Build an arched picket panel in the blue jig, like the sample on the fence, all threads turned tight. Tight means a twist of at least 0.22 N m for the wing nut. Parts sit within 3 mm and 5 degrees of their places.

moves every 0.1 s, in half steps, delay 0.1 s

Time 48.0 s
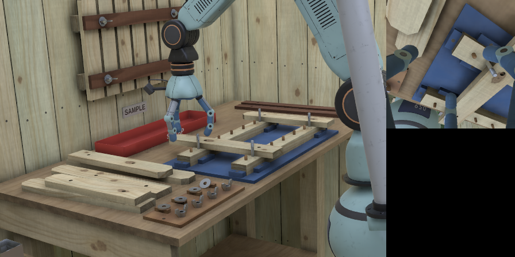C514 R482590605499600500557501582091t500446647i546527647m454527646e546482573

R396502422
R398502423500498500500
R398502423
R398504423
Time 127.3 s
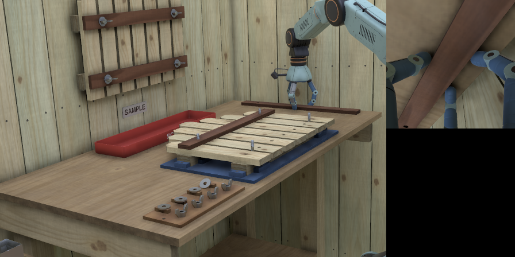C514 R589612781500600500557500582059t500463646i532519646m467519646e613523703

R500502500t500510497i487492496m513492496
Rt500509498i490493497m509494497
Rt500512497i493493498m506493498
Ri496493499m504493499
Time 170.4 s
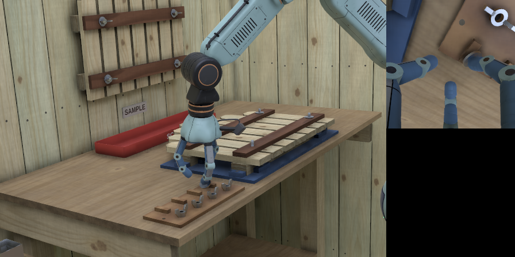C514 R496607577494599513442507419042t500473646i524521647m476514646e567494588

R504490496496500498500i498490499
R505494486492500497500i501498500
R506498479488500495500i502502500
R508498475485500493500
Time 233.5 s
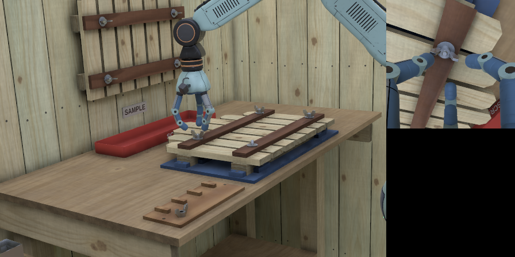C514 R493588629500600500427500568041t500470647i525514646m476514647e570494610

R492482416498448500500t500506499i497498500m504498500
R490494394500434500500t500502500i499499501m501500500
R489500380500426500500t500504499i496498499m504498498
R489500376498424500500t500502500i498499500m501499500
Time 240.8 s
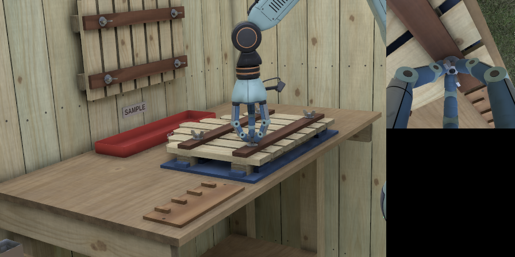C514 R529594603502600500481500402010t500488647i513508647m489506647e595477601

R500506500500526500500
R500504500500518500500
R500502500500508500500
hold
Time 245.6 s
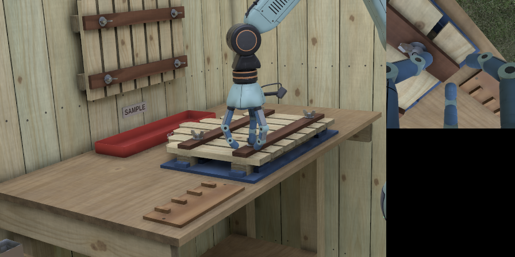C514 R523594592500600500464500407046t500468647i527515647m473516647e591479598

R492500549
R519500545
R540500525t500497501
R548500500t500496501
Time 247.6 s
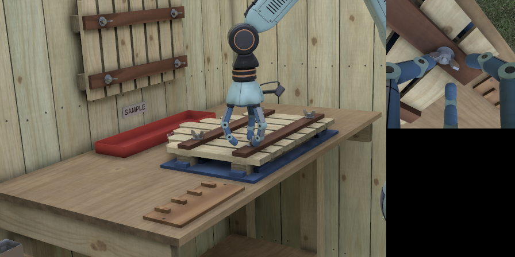C514 R525594600500600500457500410045t500470647i527515647m473516647e593478600

R497500508500566500500t500497500
R497500510500572500500
R499500510500574500500
R501500510500574500500
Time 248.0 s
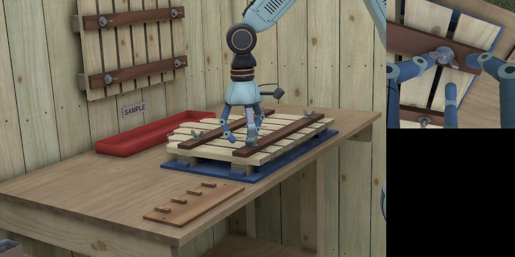C514 R525594603500600500417500444046t500468646i527515647m473516647e592478601

R501500510500574500500
R503500510500572500500
R505500510500574500500
R507500508500574500500t500499501
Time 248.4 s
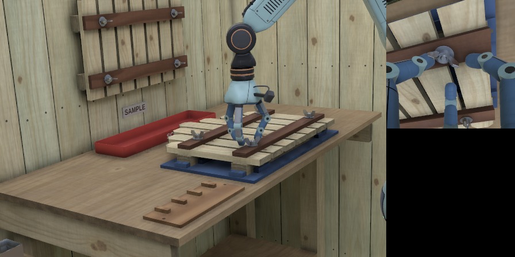C514 R525594605500600500400500496046t500468646i527515647m473516647e593478601

R508500505500574500500
R508500503500574500500
R508500503500576500500
R508500503500574500500t500499500
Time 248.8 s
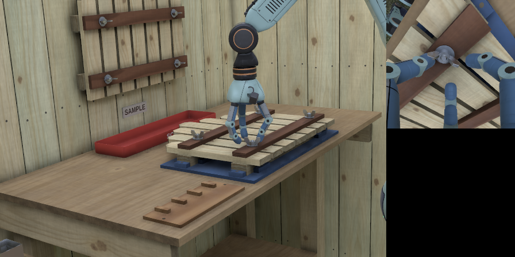C514 R527595607500600500413500550046t500468647i527515647m473516647e594478602

R508500499500570500500
R508500497500564500500t500499500
R506500496500558500500t500499500
R502500494500550500500
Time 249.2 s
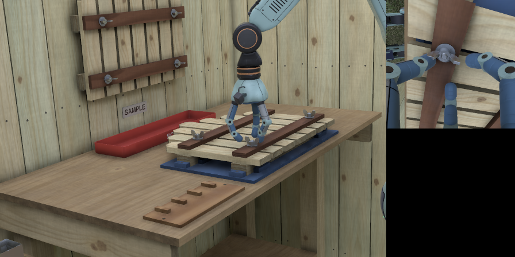C514 R530595608500600500446500584045t500470646i527515647m473516647e596477602

R498500494502540500500
R496498494502530500500
R494498494500518502500t500497501
hold
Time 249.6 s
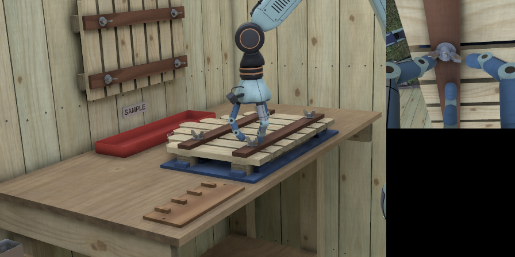C514 R531595608501600500465500594045t500470646i527515647m473516647e596477602

hold
R492500495500514500500t500496501
R494500494500528500500
R494500494500530502500
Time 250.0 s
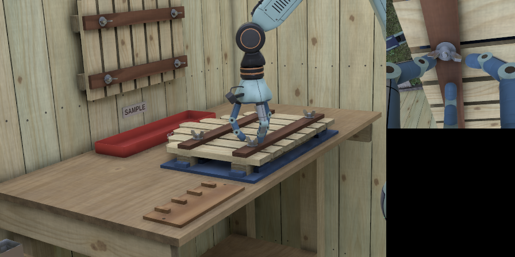C514 R532595608501600500474500596045t500470646i527515647m473516647e597477602

R492500495500528502500t500495501
R490500495500518502500
hold
hold
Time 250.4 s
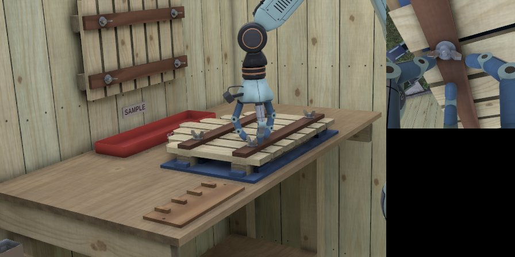C514 R533595608501600500485500599045t500470646i527515647m473516647e597476602

R482498497500480502500t500494502
R480496497500460502500
R482496497500460500500
R486492495500466500500t500490500i505503500m496502500
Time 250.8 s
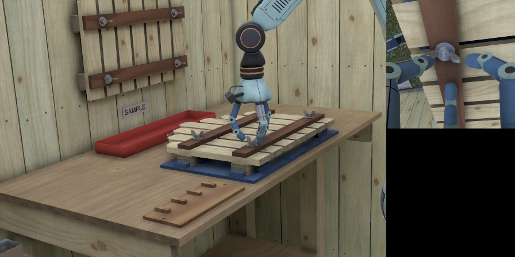C514 R530594608501600500463500593046t500468648i527515647m473516647e596477602

R490480497500480502500t500477499i515509500m485508500
R494468496t500464497i523513500m477513500
R498452496t500466496
R502436498498498498500t500490498
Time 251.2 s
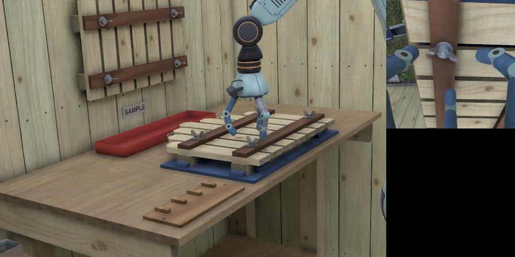C514 R529588608500600501455499589098t500435645i546526647m454526647e600475601

R504418500498492498500t500506501
R510406499500486500500t500510502
R522402496500474500500t500506502
R532410494500460500500
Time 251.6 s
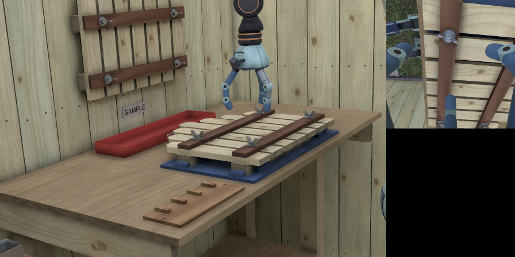C514 R532568607500600500445500583100t500441646i550529647m450529647e612472599

R538448493500454500500t500501500
R538484493500454498500
R530504494500462498500
R518508497500476500500
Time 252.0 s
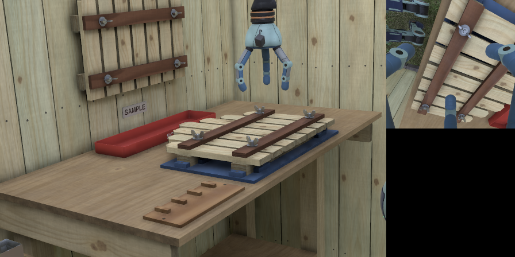C514 R540561606500600500421500561100t500442647i550529647m450529647e621471598

R510506499500488500500
hold
hold
hold
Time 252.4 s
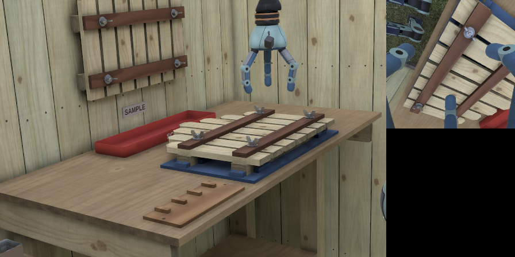C514 R541562606500600500418500557100t500442646i550529647m450529647e622471598

hold
hold
hold
hold
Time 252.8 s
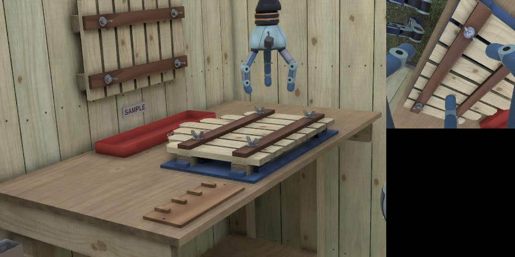C514 R541562606500600500418500557100t500442646i550529647m450529647e622471598

hold
hold
hold
hold
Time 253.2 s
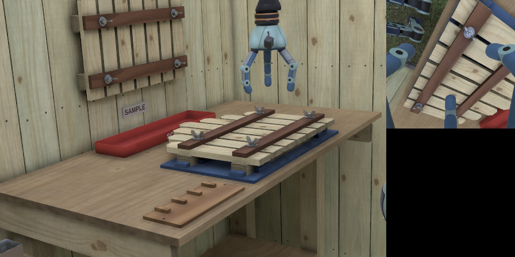C514 R541562606500600500418500557100t500442646i550529647m450529647e622471598

done
